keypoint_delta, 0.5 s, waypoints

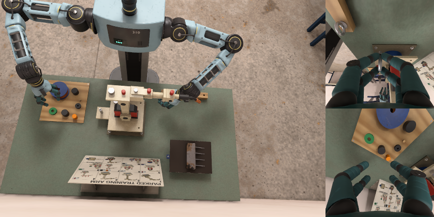R -455 1133 426, 14 97 -22, 85 0 53, 45, tips 19 -31 131, 19 31 131, -19 30 131, -19 -30 131. L 126 1189 459, -57 82 4, -6 1 -100, 1, tips 19 10 130, 19 -8 130, -19 -7 130, -19 7 130. Base. Camera 1325, 10 94 33, 99 -11 0

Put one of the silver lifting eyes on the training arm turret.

R500500500496500498503500502t500500500i500500500m500500500r500500500 L397509388500500499499501490t500488495i500520489m500519489r500480489 B500501500
